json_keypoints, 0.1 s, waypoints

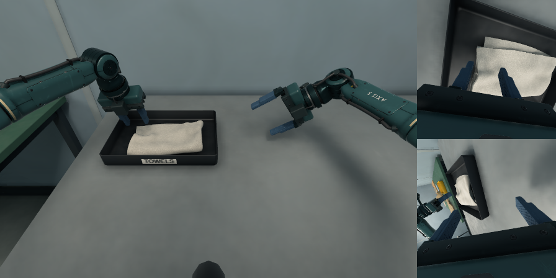R 632 -173 898, 13 78 -61, -1 -61 -79, 110. L 645 227 884, 29 -10 -95, 1 -99 11, 50. Base. Head 0 40. Camera 114 0 1254, 77 0 -64, 0 -100 0
{"right": {"points": [616.4, -266.4, 971.0, 632.6, -132.8, 949.0, 631.6, -212.4, 846.7]}, "left": {"points": [610.4, 239.4, 998.2, 645.6, 192.3, 887.9, 644.9, 262.2, 880.2]}, "base": [0.0, 0.0, 0.000], "head": [0.001, 0.699]}

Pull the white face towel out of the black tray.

{"right": {"points": [615.3, -266.1, 971.9, 631.5, -132.4, 949.9, 630.4, -212.1, 847.6]}, "left": {"points": [609.4, 189.5, 1019.3, 644.6, 153.7, 904.8, 644.0, 224.1, 904.3]}, "base": [0.1, -0.5, 0.000], "head": [0.000, 0.707]}
